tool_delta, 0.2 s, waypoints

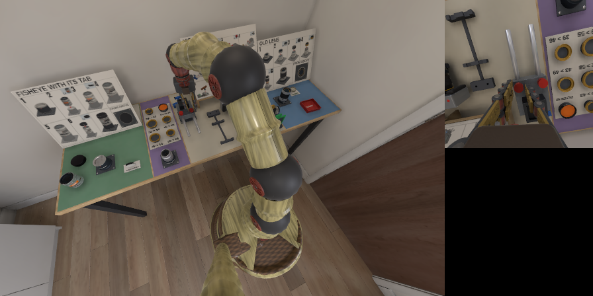R -174 609 595, 0 100 0, -97 0 -23, 29. Base. Camera 713, 0 87 49, 100 0 0

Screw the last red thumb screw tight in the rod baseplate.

R500500507500500489500
